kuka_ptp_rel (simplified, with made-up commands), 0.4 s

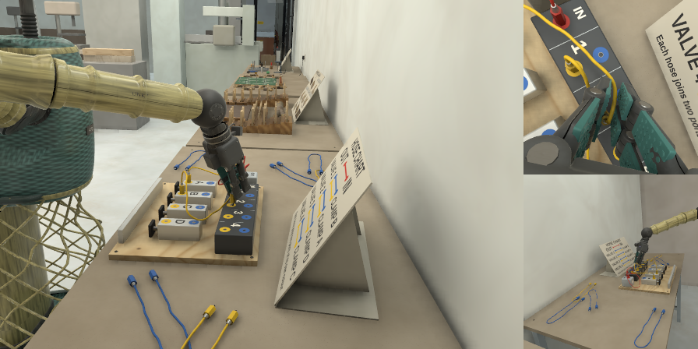R joints 137 67 38 114 -75 -53 -6, 704 -366 113, 30 28 -91, 68 -73 0, 12. Torso joints 582. Base. Camera 747 -1374 501, 2 94 -33, 100 -1 3

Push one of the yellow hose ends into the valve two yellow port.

PTP_REL {A1 -0.50, A2 -1.29, A3 0.17, A4 -0.14, A5 0.21, A6 0.85, A7 0.79}
GRIP(7.1)
